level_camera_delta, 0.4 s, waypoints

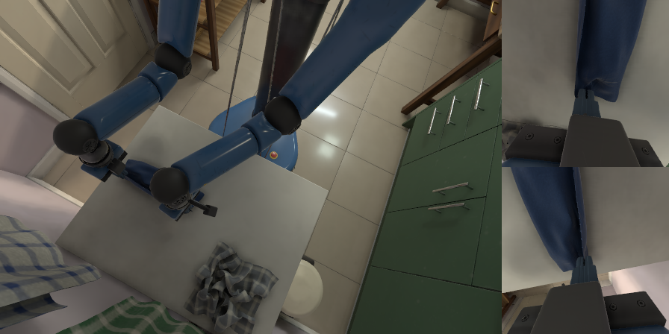R -335 689 186, -3 100 -7, -44 -7 -89, 2. L -135 690 87, -4 100 -6, 55 7 83, 2. Base. Camera 1521, 8 95 30, 100 -8 0

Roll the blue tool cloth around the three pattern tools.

R515460537491500504498 L515460537491488506498 B501500500
